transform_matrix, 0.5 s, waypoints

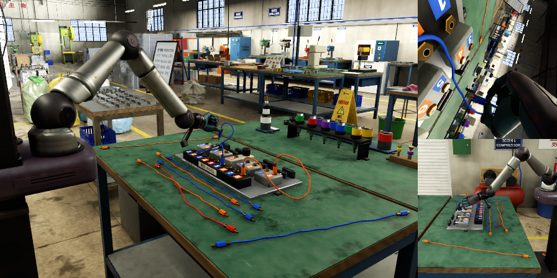R 757 170 136, 89 -30 -34, 32 95 0, 0, tips 16 37 106, 19 53 108, 7 45 62, -10 43 56, -22 42 50. Base. Camera -91 -1014 510, 53 80 -27, 84 -55 0
matrix: -0.325 0.317 0.891 0.757 0.105 0.948 -0.300 0.170 -0.940 -0.004 -0.342 0.136; gripper: 0.000; thumb: 0.016 0.037 0.106; index: 0.019 0.053 0.108; middle: 0.007 0.045 0.062; ring: -0.010 0.043 0.056; little: -0.022 0.042 0.050
base: 0.000 0.000 0.000

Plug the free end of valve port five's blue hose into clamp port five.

matrix: -0.321 0.310 0.895 0.762 0.104 0.951 -0.292 0.168 -0.941 -0.001 -0.337 0.112; thumb: 0.019 0.050 0.099; index: 0.022 0.041 0.100; middle: 0.007 0.046 0.062; ring: -0.011 0.044 0.055; little: -0.022 0.043 0.049
